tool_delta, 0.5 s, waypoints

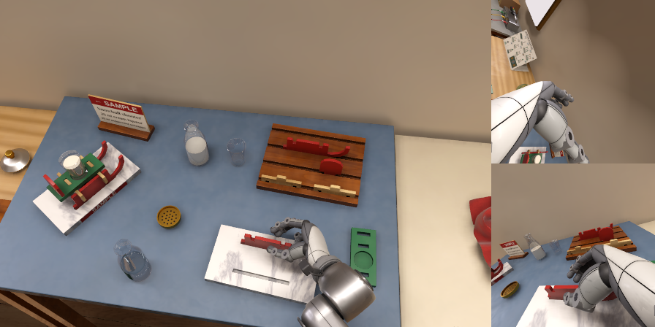R 22 926 401, -76 60 25, 33 4 94, 28, tips 15 29 134, 26 72 135, 7 73 136, -11 44 71. L -683 342 453, 73 17 66, 67 -35 -65, 104, tips 9 10 133, 25 -112 135, 6 -113 135, -11 -113 131. Camera 996, -4 83 55, 100 5 0

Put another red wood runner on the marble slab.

R532575471502498498499t500500500i500500500m500500500r500500500 L500500500500500500500
